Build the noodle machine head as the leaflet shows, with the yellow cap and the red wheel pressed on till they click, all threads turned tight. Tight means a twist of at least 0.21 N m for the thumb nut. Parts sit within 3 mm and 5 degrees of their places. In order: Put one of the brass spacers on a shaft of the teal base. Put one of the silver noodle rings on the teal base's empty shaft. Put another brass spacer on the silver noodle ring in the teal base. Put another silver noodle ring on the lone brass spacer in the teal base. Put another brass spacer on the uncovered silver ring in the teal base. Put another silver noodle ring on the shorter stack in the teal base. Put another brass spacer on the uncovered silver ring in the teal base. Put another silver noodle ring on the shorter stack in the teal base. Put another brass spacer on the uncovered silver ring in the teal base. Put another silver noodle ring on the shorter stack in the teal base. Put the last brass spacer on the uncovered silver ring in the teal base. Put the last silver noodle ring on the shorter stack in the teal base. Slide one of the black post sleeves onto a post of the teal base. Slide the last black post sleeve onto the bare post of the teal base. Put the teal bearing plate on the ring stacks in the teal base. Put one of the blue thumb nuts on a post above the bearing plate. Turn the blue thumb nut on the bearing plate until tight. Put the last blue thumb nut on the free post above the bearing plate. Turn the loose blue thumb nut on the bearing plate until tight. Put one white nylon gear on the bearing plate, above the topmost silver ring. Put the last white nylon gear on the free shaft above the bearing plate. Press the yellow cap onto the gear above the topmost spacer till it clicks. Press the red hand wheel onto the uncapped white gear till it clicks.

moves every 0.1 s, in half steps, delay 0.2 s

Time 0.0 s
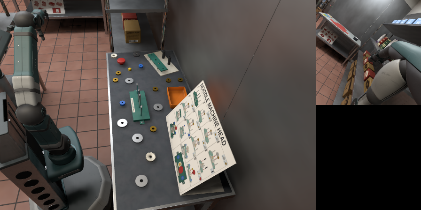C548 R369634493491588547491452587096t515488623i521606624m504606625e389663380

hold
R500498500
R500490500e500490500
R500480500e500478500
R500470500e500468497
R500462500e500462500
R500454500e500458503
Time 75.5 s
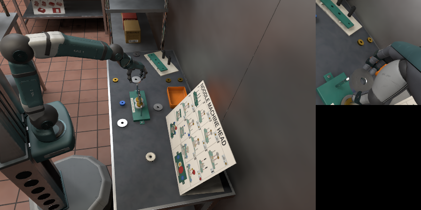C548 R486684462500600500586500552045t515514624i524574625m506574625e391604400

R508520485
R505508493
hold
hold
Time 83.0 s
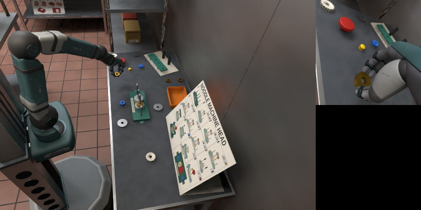C548 R455700493500600500561500579027t515525624i523567625m506567625e394605407

R568454420500524500500
R570456419498526501500
R573462416497526500500
R576468413499526498500
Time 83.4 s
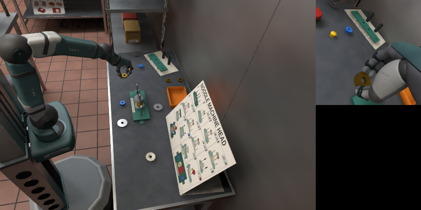C548 R468689477500600501574500567027t515525624i524567625m507567625e389604399

R570480416499526498500
R565492423499522498500
R550508438499518498500
R531526463
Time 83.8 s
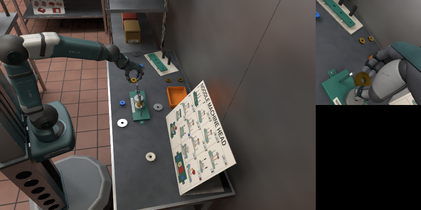C548 R483683460500600500586500552027t515525624i524567625m507567625e388604398

R514528480500504500500
R506514489500502500500
hold
R502500499
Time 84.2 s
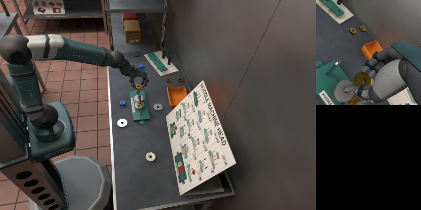C548 R488688454500600500589500545027t515525624i524567625m507567625e391604399

hold
hold
R502506499
R502514499
R500520500
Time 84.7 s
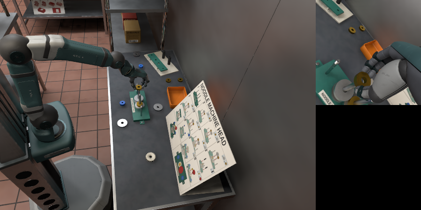C548 R489688453500600500589500545027t515525624i524567625m507567625e391604399

R499526498
R499544498500500500500
R500560500
R500560500
